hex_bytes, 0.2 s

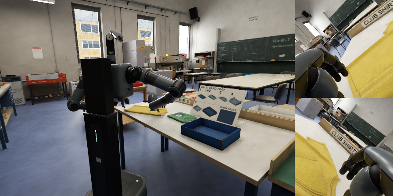R 105 420 1420, 20 91 37, 45 -42 79, 47, tips 17 15 124, 26 79 125, 6 78 125, -15 79 121. L -233 425 1600, 20 91 36, -47 41 -78, 48, tips 17 -14 124, 26 -78 125, 6 -79 125, -15 -78 121. Base. Camera 1292, -1 22 98, 100 2 0

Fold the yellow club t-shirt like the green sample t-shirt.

85B90879A85E81480A8388008008008008008008008008008008008007E96EB79E7AE7FA80281E800800800800800800800800800800800800800800800
